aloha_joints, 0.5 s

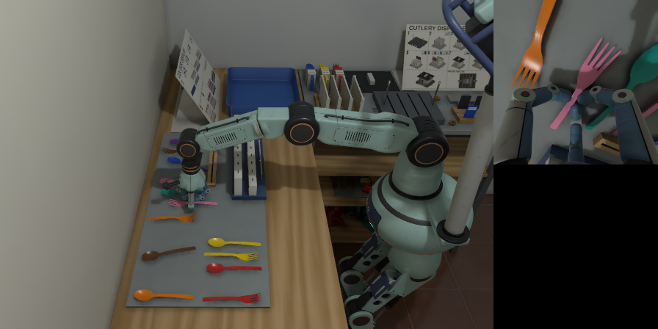R joints 2 71 35 3 68 86, 695 -14 857, 1 5 -100, 1 -100 -5, 9, tips 0 -15 132, 9 6 131, -9 6 131. Torso joints 303. Base. Camera 530 1086 1973, -1 -76 -65, -100 0 2
[0.037, 1.237, 0.607, 0.057, 1.189, 1.507, 0.06, 0.000, -0.015, 0.132, 0.009, 0.006, 0.131, -0.009, 0.006, 0.131, 0.303, 0.000, 0.000, 0.000]

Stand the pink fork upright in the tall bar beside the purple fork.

[0.037, 1.226, 0.612, 0.057, 1.194, 1.507, 0.00, 0.000, -0.010, 0.129, 0.004, 0.003, 0.128, -0.004, 0.002, 0.128, 0.303, 0.000, 0.000, 0.000]
